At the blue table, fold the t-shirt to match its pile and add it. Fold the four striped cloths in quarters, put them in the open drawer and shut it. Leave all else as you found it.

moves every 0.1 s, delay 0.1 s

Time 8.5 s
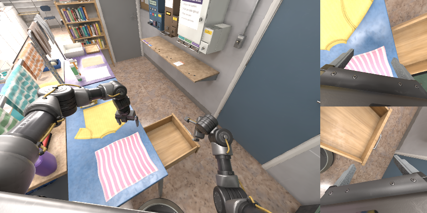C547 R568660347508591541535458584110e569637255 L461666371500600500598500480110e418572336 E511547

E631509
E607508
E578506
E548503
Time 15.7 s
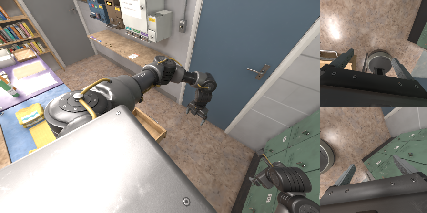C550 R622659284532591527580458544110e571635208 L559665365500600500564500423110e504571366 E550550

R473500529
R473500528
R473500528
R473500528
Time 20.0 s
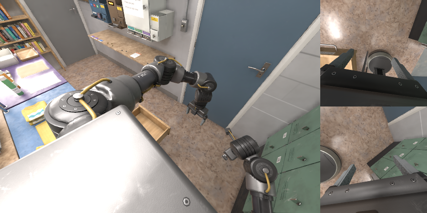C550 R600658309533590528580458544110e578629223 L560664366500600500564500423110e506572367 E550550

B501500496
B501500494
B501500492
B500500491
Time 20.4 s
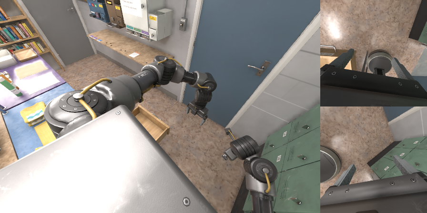C550 R598660308532591527580459544110e574629219 L558666364499600499564500423110e502571364 E550550

B499500489
B499500488
B500500486
B501500485
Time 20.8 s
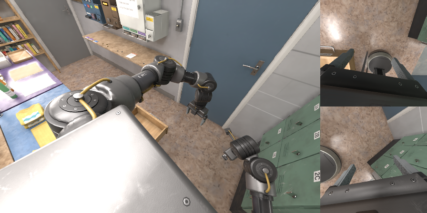C550 R599659309532591527580458544110e577629222 L559665365500600500564500423110e504572366 E550550

B500500484
B500500483
B500500483
B500500483
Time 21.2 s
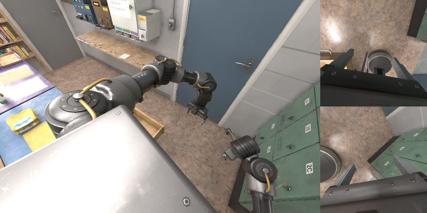C550 R599659309532591527580458544110e576629221 L559665365500600500564500423110e504572366 E550550

B500500483
B500500483
B500500483
B500500484
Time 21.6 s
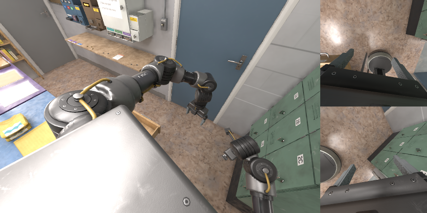C550 R599659309532591527580459544110e576629221 L559665365500600500564500423110e503571365 E550550

B500500485
B500500486
B500500487
B500500489
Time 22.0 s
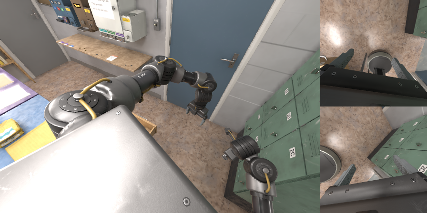C550 R599659309532591527580458544110e576629221 L559665365500600500564500423110e504571366 E550550

B500500491
B500500492
B500500493
B500500495
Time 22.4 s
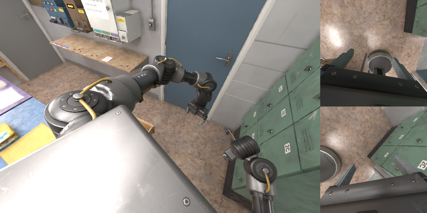C550 R599659309532591527580458544110e576629221 L559665365500600500564500423110e504571366 E550550

hold
hold
hold
hold
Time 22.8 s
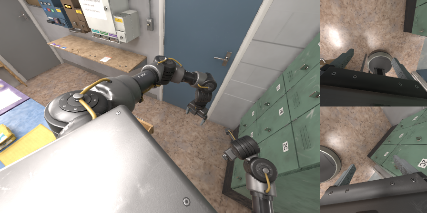C550 R599659309532591527580459544110e576629221 L559665365500600500564500423110e504571365 E550550

hold
hold
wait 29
B500500502
B500500509
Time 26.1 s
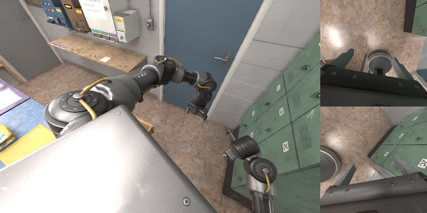C550 R599659309532591527580458544110e576629221 L559665365500600500564500423110e504571365 E550550

B500500520
B500500531
R498499501 L498500501 B500500540
L498500501 B500500548
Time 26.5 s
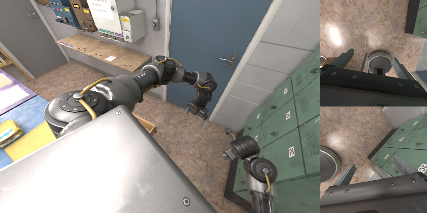C550 R599659309532591527580459544110e576629222 L558665365500600500564500423110e503571366 E550550

R499500501 L498500501 B500500556
R499500501 B500500564
B500500569
L499499500 B500500574
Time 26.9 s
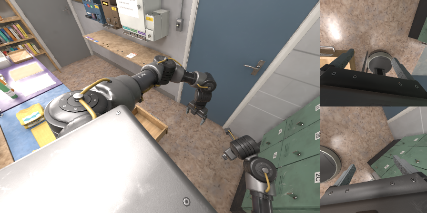C550 R599659309532591527580459544110e576629222 L558665366500600500564500423110e503571366 E550550

B500500577
B500500579
B500500579
B500500578
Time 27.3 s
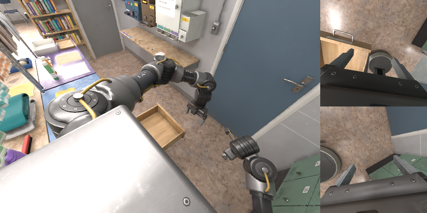C550 R599659309532591527580459544110e576629221 L558665365500600500564500423110e503571366 E550550

L500500499 B500500578
B500500575
B500500569
B500500564
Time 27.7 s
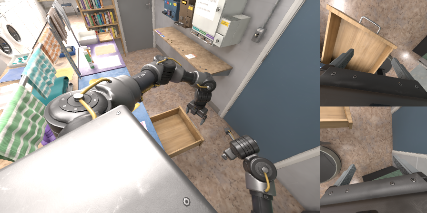C550 R599659309532591527580459544110e576629222 L558665365500600500564500423110e503571366 E550550

B500500557
B500500549
L501499499 B500500540
R501500499 B500500530
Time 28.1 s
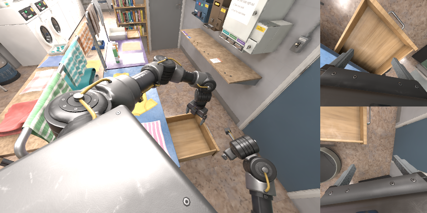C550 R599659309532591527580458544110e576629222 L558665365500600500564500423110e503571366 E550550

L502500499 B500500521
R501500498 B500500511
R501500498 L502500498 B495500503
B483500500
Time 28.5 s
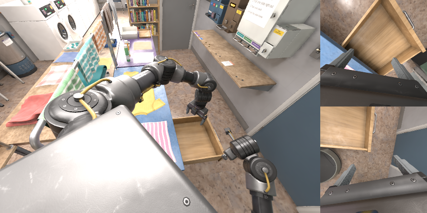C550 R599659309532591527580458544110e576629221 L559665365500600500564500423110e504572365 E550550

B468500499
B455500500
B447500501
B444500501
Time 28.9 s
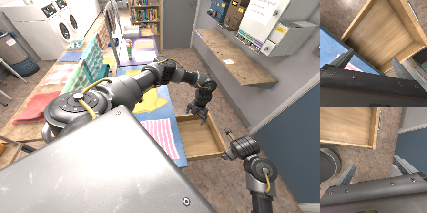C550 R598660308532591527580459544110e574629220 L558666364499600499564500423110e501571364 E550550

B448500501
B459500501
B473500501
L504504504 B489500500
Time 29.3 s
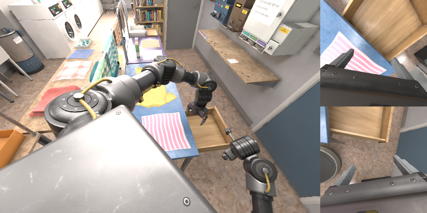C550 R600658309533590528580458544110e578629223 L560664366500600500564500423110e506572367 E550550

B498500493
B498500481
R502500499 L502500499 B495500466
B493500453
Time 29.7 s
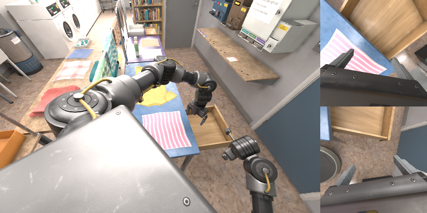C550 R599659308532591527580459544110e576629220 L559665365500600500564500423110e503571364 E550550

B491500442
L501498498 B490501435
R501501500 B489501430
L501501501 B489501427
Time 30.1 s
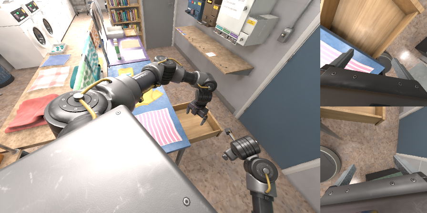C550 R599658309532591527580458544110e576629222 L559665365500600500564500423110e504572366 E550550

B489501426
B489501428
B489501432
B491501440
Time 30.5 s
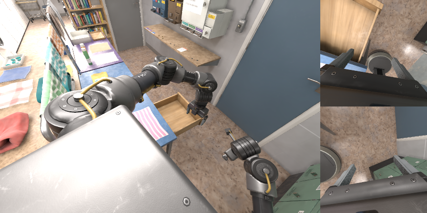C550 R599659308532591527580459544110e576629221 L559665365500600500564500423110e504572365 E550550

B493500451
B494500463
R499500502 L498501502 B496500475
L498500501 B498500488
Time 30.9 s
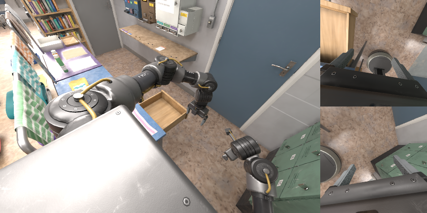C550 R599659309532591527580459544110e576629221 L559665365500600500564500423110e504572365 E550550

R498500501 L498500501 B504500497
B513500501
B524500501
L503502502 B534500500
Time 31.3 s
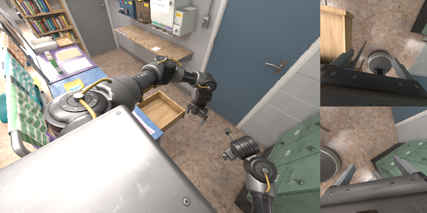C550 R599658309533590528580458544110e577629222 L559665366500600500564500423110e505572367 E550550

B543500500
B550500500
B557500500
B561500500
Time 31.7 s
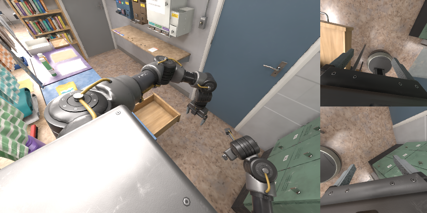C550 R599659309532591527580458544110e576629221 L559665365500600500564500423110e504572366 E550550

B564500500
B566500500
B565500500
B562500501
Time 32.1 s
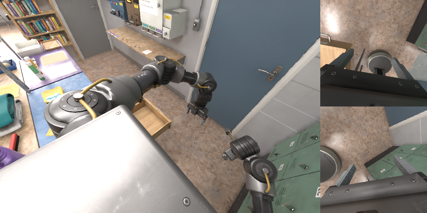C550 R599659309532591527580458544110e576629221 L559665365500600500564500423110e504572365 E550550

B557500501
B551500500
B544500500
B534500500
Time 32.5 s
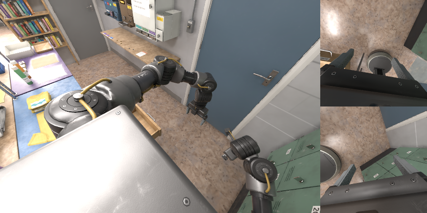C550 R599659309532591527580459544110e576629221 L558665365500600500564500423110e503571365 E550550

B525500500
B515500500
B506500501
B503500504
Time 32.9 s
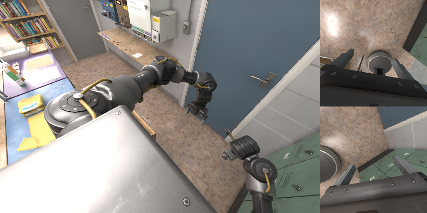C550 R599659308532591527580459544110e575629221 L558665365500600500564500423110e503571365 E550550

B507500508
B513500514
B519500518
B524501522
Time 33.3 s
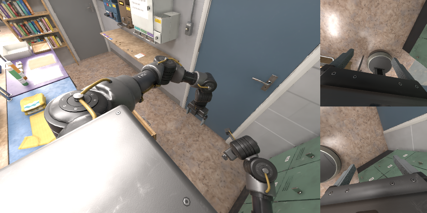C550 R599658309533590528580458544110e577629223 L559664366500600500564500423110e505572367 E550550

B528501527
R499499501 L499500501 B532501531
L498499500 B537501534
B541502538
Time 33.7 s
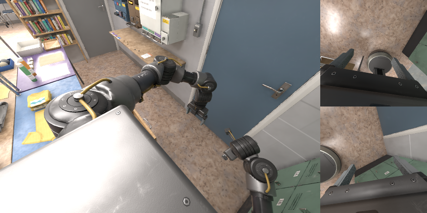C550 R599659309532591527580458544110e576629221 L559665365500600500564500423110e504572366 E550550

B545502543
L501502502 B548502545
B553502549
B557503554
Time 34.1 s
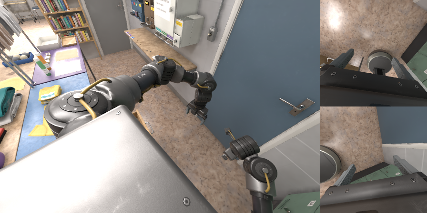C550 R599659309532591527580458544110e576629222 L558665365500600500564500423110e503572366 E550550

B559503557
B562504559
B565504561
B567504562
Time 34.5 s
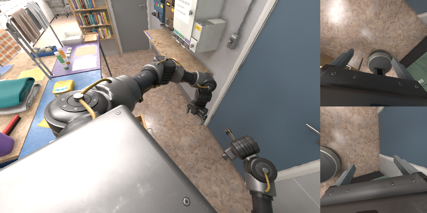C550 R599659309532591527580458544110e576629222 L558665366500600500564500423110e503572366 E550550

L499500501 B569504564
R500500501 B570505566
B571505567
B571505566
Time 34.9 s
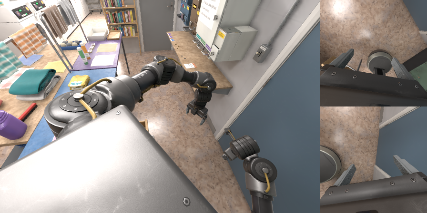C550 R599659309532591527580459544110e576629222 L558665366500600500564500423110e503572366 E550550

B571505567
L499500500 B572505568
B573505567
B573505568
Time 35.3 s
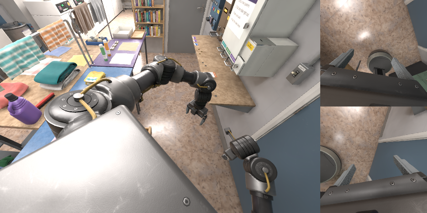C550 R599659309532591527580459544110e576629222 L558665366500600500564500423110e503571366 E550550

B571505567
R499500501 B570505565
B569505565
B566505561
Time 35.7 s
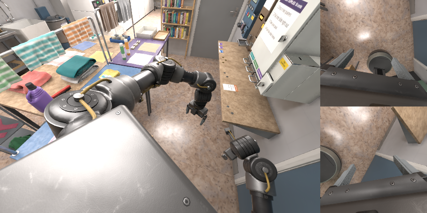C550 R599659309532591527580459544110e576629222 L558665366500600500564500423110e503572366 E550550

B565504559
B561504555
B558504554
B556503550
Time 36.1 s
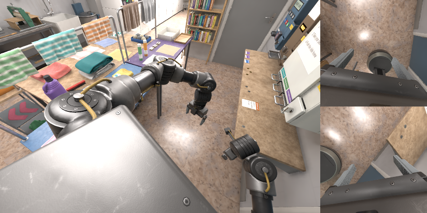C550 R599659309532591527580459544110e576629221 L558665365500600500564500423110e503572365 E550550

B553503545
L500499499 B550503544
B545502539
B542502535
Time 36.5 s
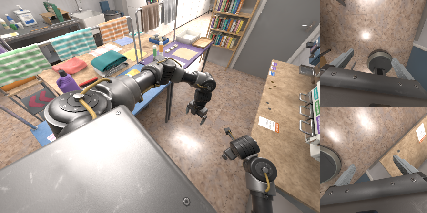C550 R599659309532591527580459544110e576629221 L558665365500600500564500423110e503572365 E550550

B537502532
R499499498 L499499499 B532501527
B528501521
L500499498 B524501517
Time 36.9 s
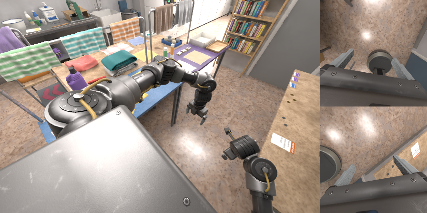C550 R599659309532591527580459544110e576629221 L558665365500600500564500423110e503571365 E550550

B519501514
B514500509
B509500506
R500499498 B504500504
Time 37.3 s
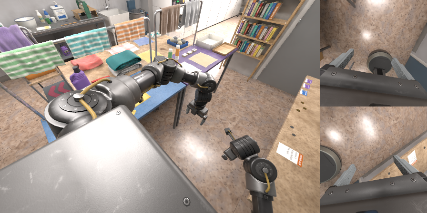C550 R599659309532591527580459544110e576629221 L558665365500600500564500423110e503572365 E550550

hold
hold
hold
hold
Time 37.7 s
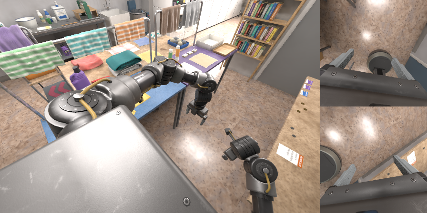C550 R599659309532591527580458544110e576629221 L559665365500600500564500423110e504572366 E550550

hold
hold
hold
hold
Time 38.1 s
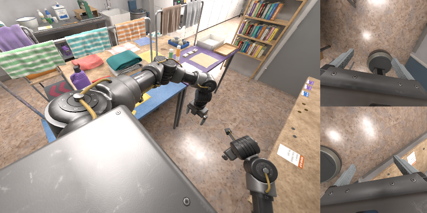C550 R599659309532591527580459544110e576629221 L559665365500600500564500423110e503572365 E550550

E488502
E463506
E429512
E398517
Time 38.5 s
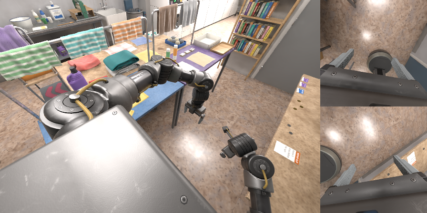C551 R595659314531591529577458548110e576629225 L552665368500600500568500427110e497571366 E547550

E376520
E369521
E379519
E404515
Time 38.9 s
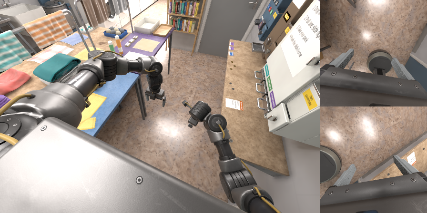C555 R546657349514591540547458578110e570627262 L483663378500600500594500466110e435570350 E520555

E439510
hold
hold
hold
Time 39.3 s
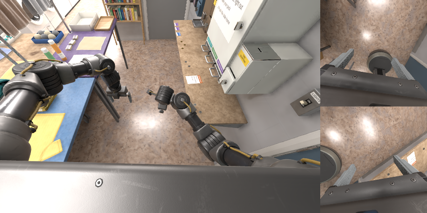C558 R505656358500591542519458589110e557626284 L436662364500600500600500499110e400569323 E501558

hold
hold
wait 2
B507500500
B517500500
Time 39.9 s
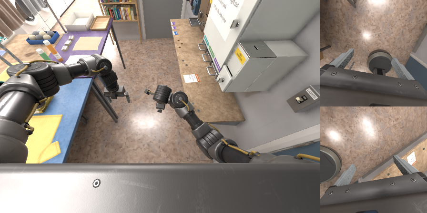C558 R504656359500591542518458589110e556626285 L434662364500600500600500500110e399569322 E500558

B522500499
B516500497
B507500498
B505500505
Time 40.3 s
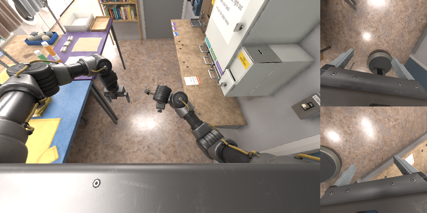C559 R504657357500591542518459590110e556626282 L434663363500600499600500500110e399569318 E500558

B507500514
B511500522
L498502502 B516500528
R498503506 L498504505 B521501534
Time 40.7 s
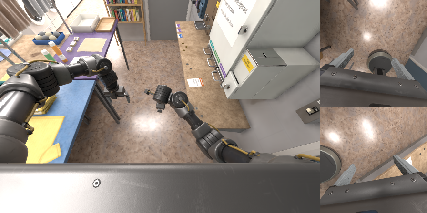C558 R503655359500590543518458589110e556627286 L434662365500600501600500500110e399569324 E500558

B525501539
L499500500 B528501543
B530501547
R499499498 B534501554
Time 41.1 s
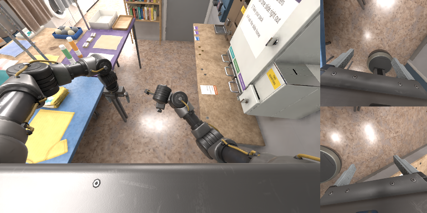C558 R503656359500591542518459589110e557626282 L434662364500600500600500500110e400569321 E500558

B537502560
L499502502 B540502566
B542503570
B545503572
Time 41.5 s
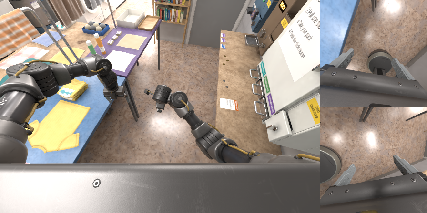C558 R503656358500591542518459589110e557626281 L434662363500600500600500500110e400569321 E500558

L498499498 B547503575
B547503577
B548504581
R499500500 B551504584
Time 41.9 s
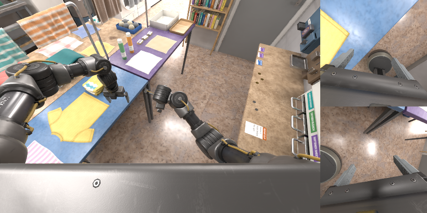C558 R503656358500591542518459589110e557626280 L433662363500600500600500500110e401569322 E500558

B552504584
B551504582
B552505585
B552505584
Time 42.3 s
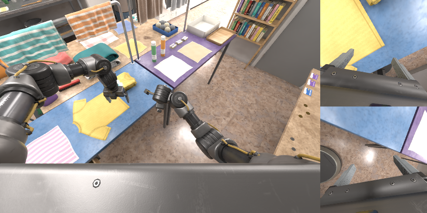C558 R503656358500591542518459589110e557626280 L433662363500600500600500500110e401569321 E500558

B551504581
B549504578
B549504580
B547504577
